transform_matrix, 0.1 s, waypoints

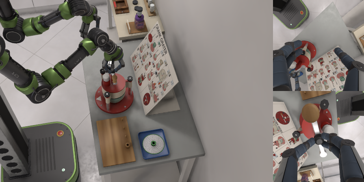R 525 3 244, -7 1 -100, -99 14 7, 12, tips 0 -15 144, 12 14 146, -12 14 145. L 454 223 301, 0 0 -100, 70 71 0, 80, tips 0 49 146, 12 -48 147, -12 -48 147. Base. Camera 407 -1062 1570, 13 56 -82, 98 -20 2
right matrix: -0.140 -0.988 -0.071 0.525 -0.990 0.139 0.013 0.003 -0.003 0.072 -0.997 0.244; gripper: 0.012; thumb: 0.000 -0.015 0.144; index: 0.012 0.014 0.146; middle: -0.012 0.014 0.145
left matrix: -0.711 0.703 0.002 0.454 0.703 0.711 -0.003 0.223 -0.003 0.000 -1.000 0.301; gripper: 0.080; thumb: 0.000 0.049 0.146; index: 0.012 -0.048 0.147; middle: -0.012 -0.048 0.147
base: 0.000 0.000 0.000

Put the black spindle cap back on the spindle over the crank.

right matrix: -0.140 -0.988 -0.071 0.525 -0.990 0.139 0.013 0.003 -0.003 0.072 -0.997 0.246; gripper: 0.000; thumb: 0.000 -0.014 0.144; index: 0.012 0.013 0.145; middle: -0.012 0.012 0.144
left matrix: -0.705 0.709 0.003 0.454 0.709 0.705 -0.001 0.224 -0.003 0.001 -1.000 0.301; gripper: 0.079; index: 0.012 -0.048 0.146; middle: -0.012 -0.048 0.146
base: 0.000 0.000 -0.001
